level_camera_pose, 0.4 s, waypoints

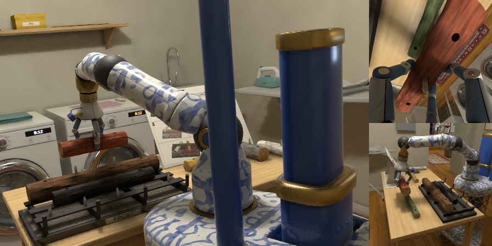R -354 319 1375, -7 99 11, -52 -13 84, 56, tips 0 -43 147, 26 20 145, -26 20 145. Base. Camera 452, -2 20 98, 100 9 0
R411580594493599511448487584056t500500500i500500500m500500500 B500500500

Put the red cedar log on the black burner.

R432570564494599510448489584041t500516497i494491497m507491497
